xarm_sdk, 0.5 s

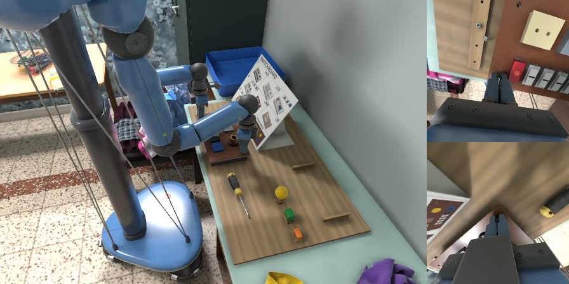R 427 -126 868, 0 0 -100, -54 -84 0, 7. L 305 140 867, 0 0 -100, 5 -100 0, 8. Base. Camera 111 -872 1681, 18 70 -69, 97 -24 0
right.set_servo_cartesian([427.3, -126.0, 867.6, 179.9, -0.2, -32.4])
right.set_gripper_position(64)
left.set_servo_cartesian([305.5, 140.1, 867.0, -179.8, -0.1, 3.0])
left.set_gripper_position(68)
base.move(0.0, 0.0, 0.0)

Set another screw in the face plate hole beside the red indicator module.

right.set_servo_cartesian([428.7, -125.7, 864.3, 179.9, -0.2, -95.9])
right.set_gripper_position(42)
left.set_servo_cartesian([306.5, 140.2, 863.8, -179.8, 0.0, 3.0])
left.set_gripper_position(44)
base.move(-0.1, -0.1, 0.0)
